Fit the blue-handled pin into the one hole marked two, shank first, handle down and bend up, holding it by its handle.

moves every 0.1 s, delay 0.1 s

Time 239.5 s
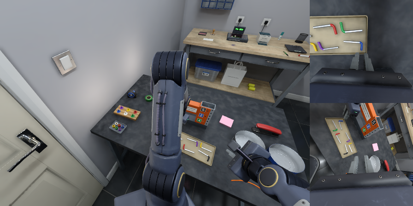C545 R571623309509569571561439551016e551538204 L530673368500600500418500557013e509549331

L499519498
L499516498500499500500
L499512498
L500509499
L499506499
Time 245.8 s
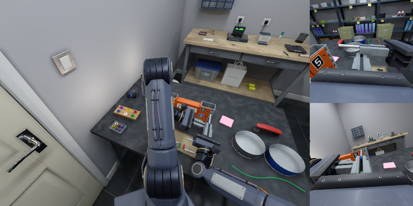C545 R566638349535484592593520468007e589604247 L565644349592520468464516408007e499559342

hold
hold
hold
L499499500
L495498501
L490497502
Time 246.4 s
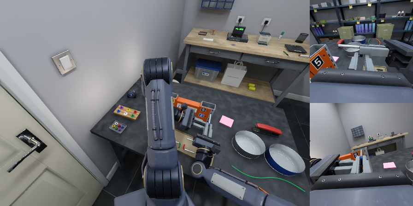C545 R566638350535484592593520468007e589604247 L564644350592520468464516408018e499559342

L486496503
R500500499 L484495505
R502504500498501499500 L482495506
R502511501494502497500 L481494506
R498522501490503494500 L480491507
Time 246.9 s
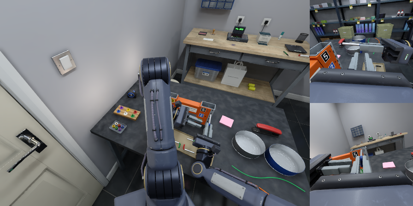C545 R567641350537488592592515465007e588604248 L555641353592520468464516408018e497558340

R493531502487504492500e485502513 L479488508
R490532508487504493500 L480484510
R492524513490503495500 L483482510
R497514513494502497500 L488482509
R501504510 L492484507
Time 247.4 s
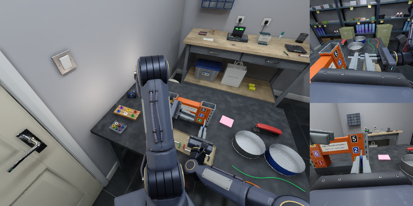C545 R564653355541500591591500459007e581607254 L547634358592520468464516408018e495554336

R503500509 L495487504
R503499508 L497491502
R502499505
hold
R500498499
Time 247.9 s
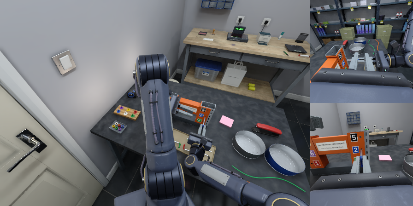C545 R565654359541500591591500459007e580608255 L546630360592520468464516408018e495553335

hold
hold
hold
R500499500
R501499501500500500500
R501499502499500500500
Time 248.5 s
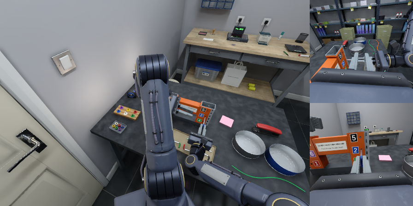C545 R566654359541500591591500459007e580608255 L546630360592520468464516408018e495553335

R501499503
R502498504
R502499504
R502499504
R501499504
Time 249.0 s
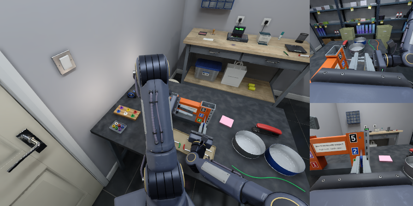C545 R567654362541501591591500459007e579608255 L546630360592520468464516408018e495553335

R502499504
R502499504
R502499504
R502499504
R502499504
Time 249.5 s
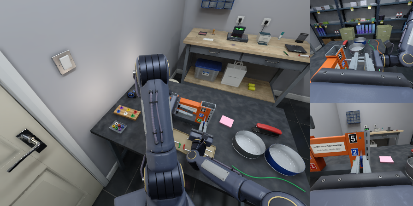C545 R568654365541501591591500459007e579609256 L546630360592520468464516408018e495553335

R502498504
R502498504
R502499504
R502499504
R502498504
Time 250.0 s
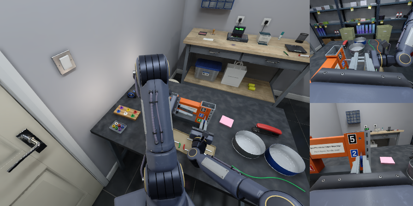C545 R569654367541501591591500459007e578610257 L546630360592520468464516408018e495553335

R502498504
R502498504
R502499504
R502499504
R502498504
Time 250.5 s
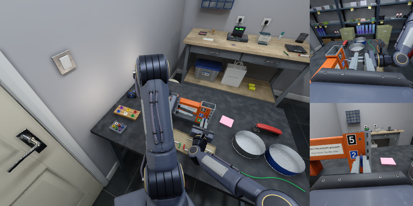C545 R571654370541501591591500459007e577611258 L546630360592520468464516408018e495553335

R502498504
R502498504
R502499504
R502498504
R502498504
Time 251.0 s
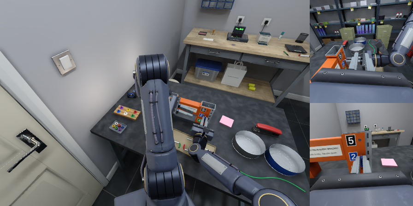C545 R572654373541501591591500459007e575612258 L546630360592520468464516408018e495553335

R501498503
R501499502
hold
hold
R500499499500500500513
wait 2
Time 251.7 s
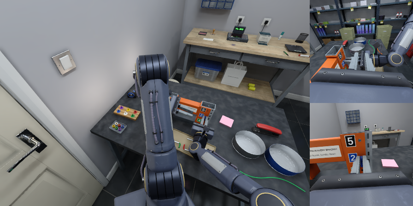C545 R572654374541501591591500459007e575613259 L546630360592520468464516408018e495553335

hold
hold
hold
R499499499
R498498495
R495497489
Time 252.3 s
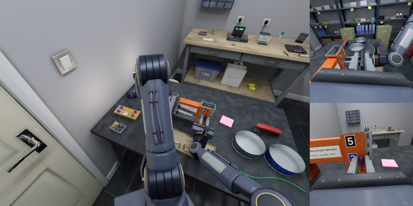C545 R572653374541501591591500459020e575612259 L546630360592520468464516408018e495553335

R490492478
R485485468e510477491
R483479463
R483474464501500500500
R487476471
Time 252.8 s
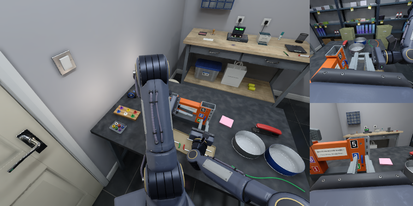C545 R565645357541501591591500459020e581602253 L546631360592520468464516408018e495553335

R492482481
R496490491
R498496496
hold
R499499499
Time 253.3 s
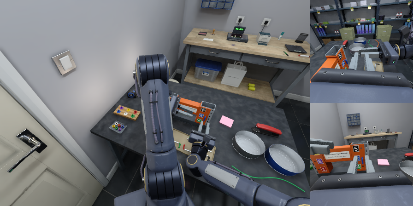C545 R563641354541501591591500459020e582598251 L546631360592520468464516408018e495553335

hold
hold
hold
hold
hold
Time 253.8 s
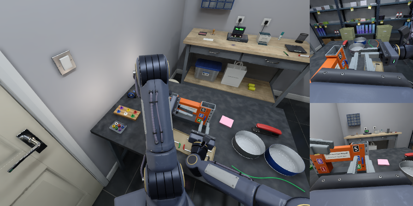C545 R563641354541501591591500459020e582598251 L546631360592520468464516408018e495553335

hold
hold
hold
hold
hold
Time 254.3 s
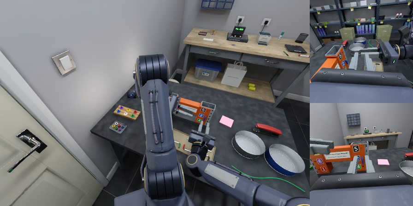C545 R563641354541501591591500459020e582598251 L546631360592520468464516408018e495553335

done
